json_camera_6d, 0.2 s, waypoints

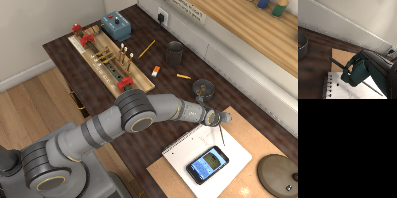R 296 92 972, 3 30 95, 100 -7 -1, 0, tips 15 30 91, 16 45 92, 6 37 53. Base. Camera 884, 0 -56 -83
{"arm": {"position": [0.296, 0.092, 0.972], "rotation": [-0.068, -0.950, 0.305, 0.997, -0.074, -0.007], "gripper": 0.000, "thumb": [0.015, 0.030, 0.091], "index": [0.016, 0.045, 0.092], "middle": [0.006, 0.037, 0.053]}, "base": [0.000, 0.000, 0.000]}

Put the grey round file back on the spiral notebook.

{"arm": {"position": [0.295, 0.091, 0.973], "rotation": [-0.068, -0.950, 0.305, 0.997, -0.074, -0.007], "gripper": 0.000, "thumb": [0.017, 0.045, 0.082], "index": [0.020, 0.030, 0.081], "middle": [0.006, 0.037, 0.052]}, "base": [0.000, 0.000, 0.000]}
